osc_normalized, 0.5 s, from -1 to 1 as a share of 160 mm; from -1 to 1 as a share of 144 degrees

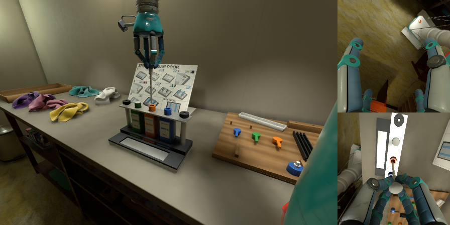R 486 -337 1088, 0 0 -100, -38 -93 0, 9, tips 0 -9 124, 13 0 124, 0 13 124, -9 0 123. L 347 301 1221, 0 0 -100, 0 -100 0, 126, tips 0 73 123, 73 0 123, 0 -73 123, -73 0 123. Base. Head -46 23. Camera 141 -66 1112, 64 -66 -39, -72 -70 0

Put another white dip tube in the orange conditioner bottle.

[0.007, -0.022, -0.064, 0.000, 0.000, 0.000, 1.00, 0.000, 0.000, 0.000, -0.001, 0.000, -0.001, 0.000, 0.000, 0.000, 0.000, 0.000, 0.000, 0.000, 0.000, 0.000, 0.000, 0.000, 0.000, -1.00, 0.000, 0.000, 0.000, 0.000, 0.000, 0.000, 0.000, 0.000, 0.000, 0.000, 0.000, 0.000, 0.000, 0.000, 0.000, 0.000, 0.000]
